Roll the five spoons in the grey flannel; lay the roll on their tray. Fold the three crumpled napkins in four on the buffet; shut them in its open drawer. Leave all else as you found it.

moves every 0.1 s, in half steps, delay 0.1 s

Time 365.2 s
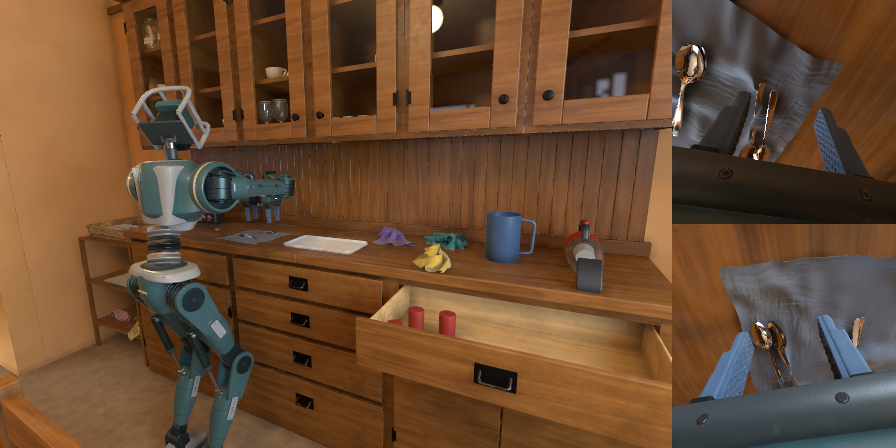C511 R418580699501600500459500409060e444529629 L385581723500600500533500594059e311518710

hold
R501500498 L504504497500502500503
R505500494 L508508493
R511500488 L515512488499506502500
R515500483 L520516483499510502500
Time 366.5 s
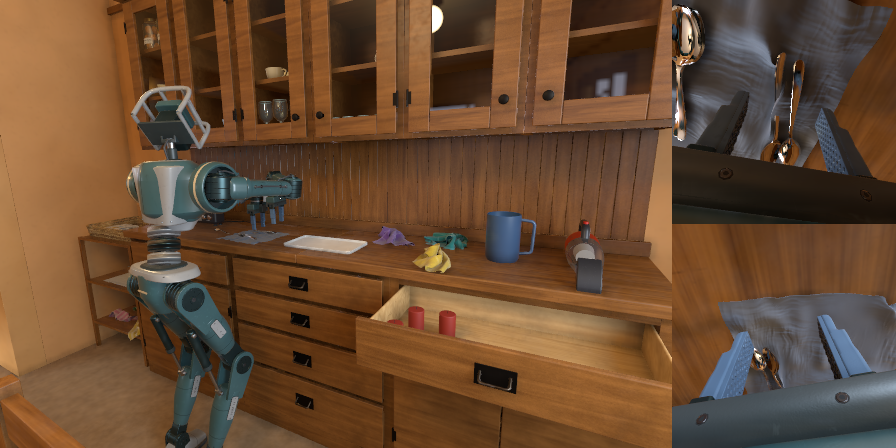C511 R425579691500600500459500409060e452529621 L395591715499600500546500589062e321523708

R504500493 L500522500e503502499
R503500495 L500514500
L500506500
hold
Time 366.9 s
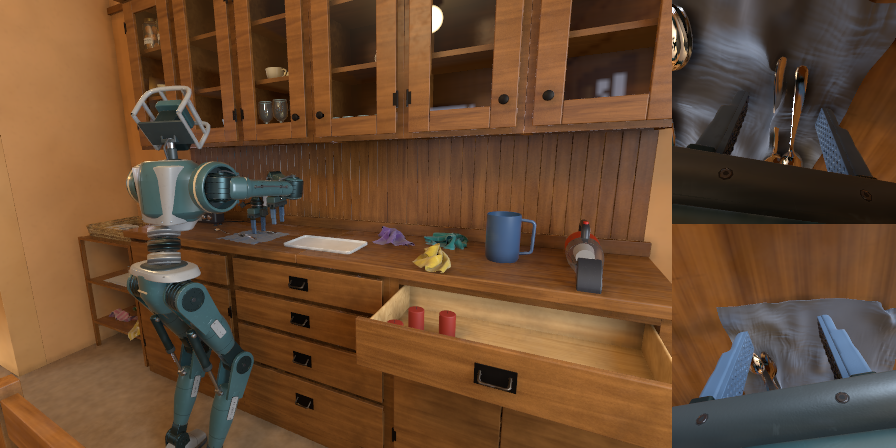C511 R425579689500600500459500409060e453530620 L395596715499600500546500589062e322525708

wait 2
L500500500
L500502500
L500504500
L500506500
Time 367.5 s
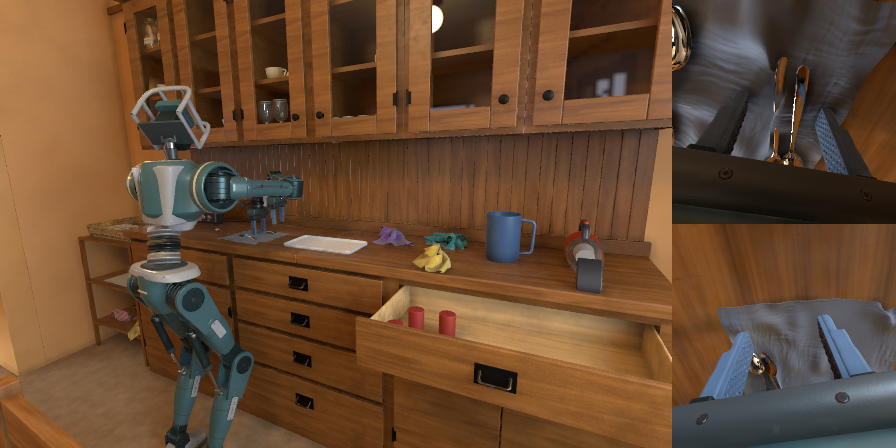C511 R426579689500600500459500409060e453530620 L395597715499600500546500589062e322525708

L500506500
L500506500
L500506500500500500505
hold
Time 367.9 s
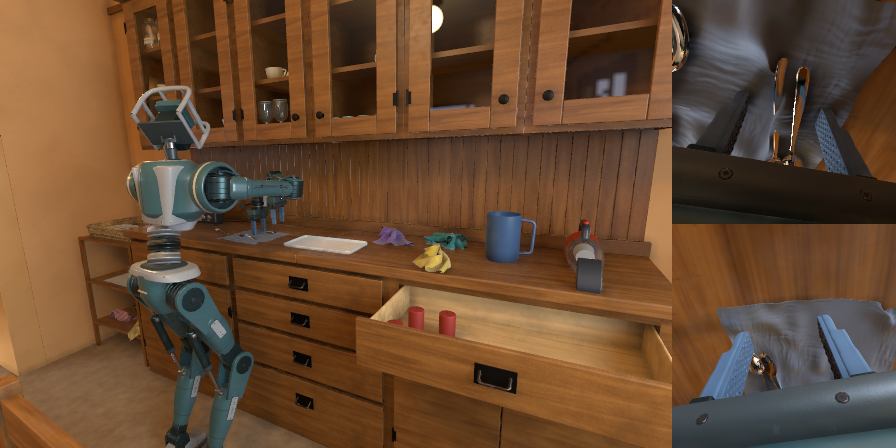C511 R425579689501600500459500409060e453530620 L395597715499600500546500589062e322525708

L500504500
L498500499
hold
L500500500
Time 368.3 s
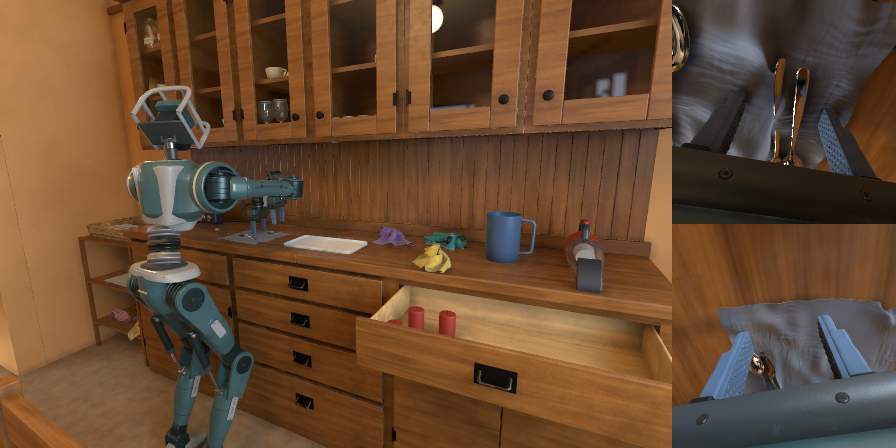C511 R425579689500600500459500409060e453530620 L395597715499600500546500589067e322526708

hold
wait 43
L500500500500500500505
hold
hold
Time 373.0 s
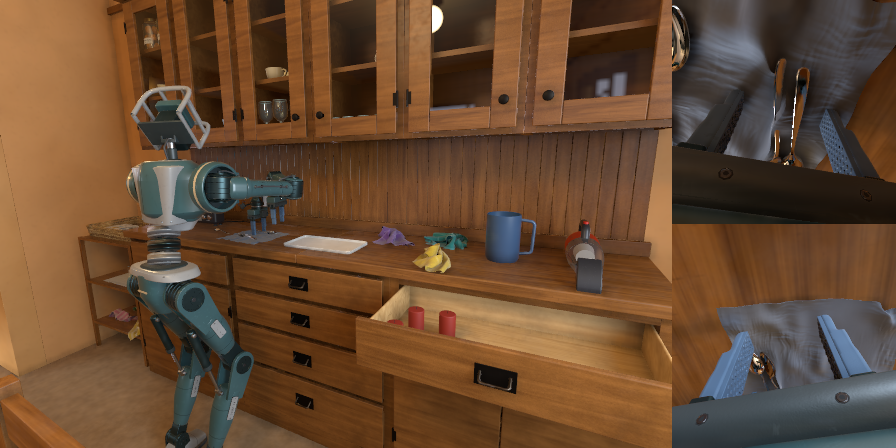C511 R425579689500600500459500409060e453530620 L395597715499600500546500589072e322525708

L500498500
L500496500
hold
hold
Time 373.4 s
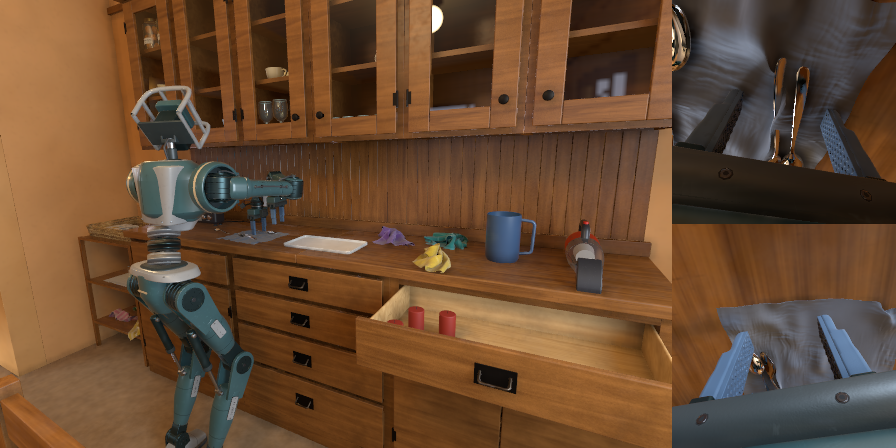C511 R425579689500600500459500409060e453530620 L395597715499600500546500589072e322525708

hold
L500500500500500500505
L500502500
L498504499
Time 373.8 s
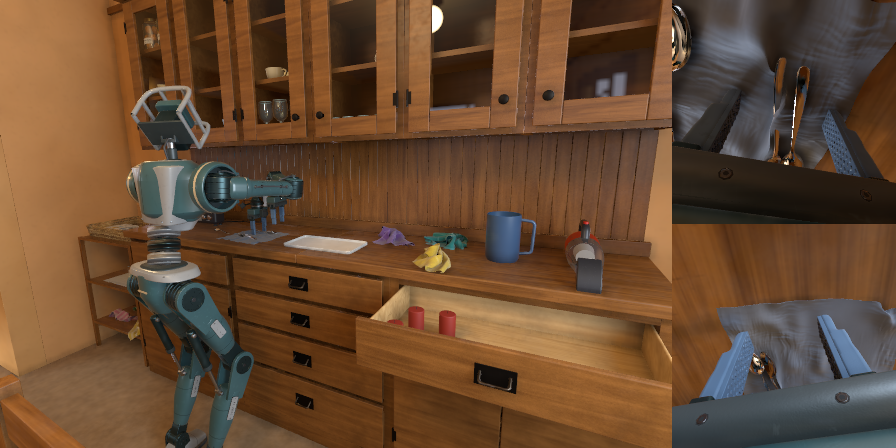C511 R425579689500600500459500409060e453530620 L395597715499600500546500589077e322525708

L498506499
L500506500500500500505
L500506500
L500506500500500500505
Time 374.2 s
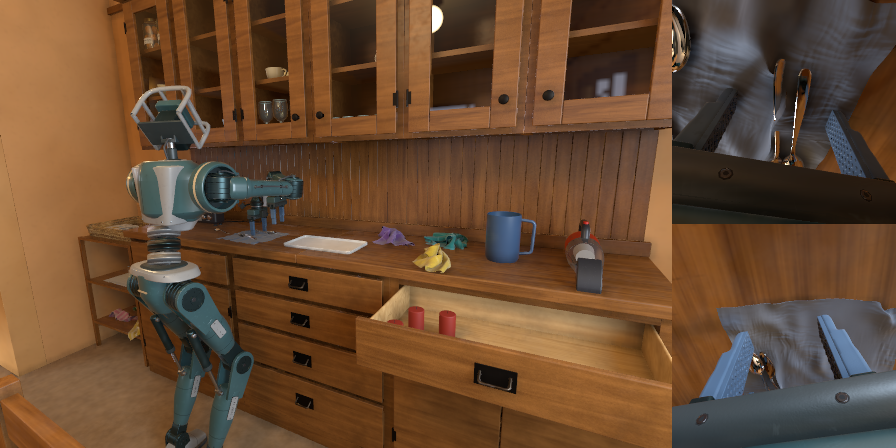C511 R425579689501600500459500409060e453530620 L395597715499600500546500589082e322526708

hold
L498506499
hold
L498506499500500500505
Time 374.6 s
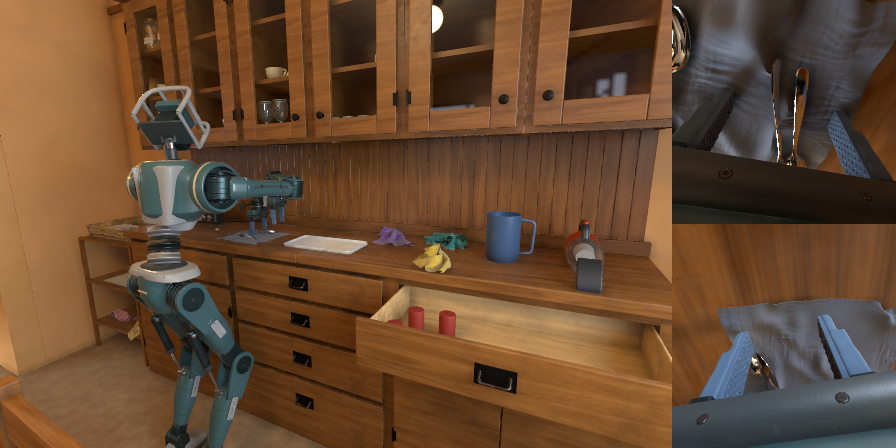C511 R425579689500600500459500409060e453530620 L395597715500600500546500589087e322526708

hold
hold
L500504500
hold
hold
L498506499
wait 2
R498500504 L500500500
